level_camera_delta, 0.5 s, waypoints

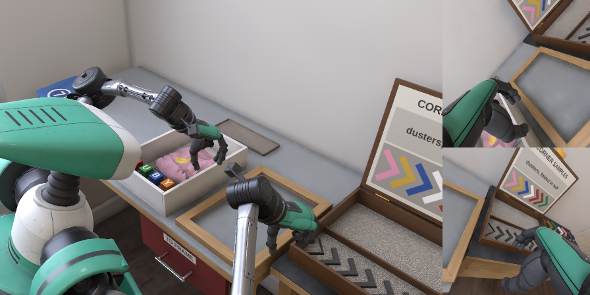R 157 709 702, 7 100 4, 90 -8 44, 62, tips 15 4 125, 24 81 125, 6 81 126, -10 40 66, -21 39 60. L -24 711 986, -1 100 0, -85 -1 -52, 47, tips 15 -16 125, 24 -77 125, 7 -78 125, -10 -40 66, -21 -39 60. Base. Camera 873, 1 56 83, 100 -2 0

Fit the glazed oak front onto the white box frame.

R490507516499522503480t500510500i500496500m501496500r499500500l500501500 L532504528499496501501t500500500i500500500m500500500r500500500l500500500 B500500500
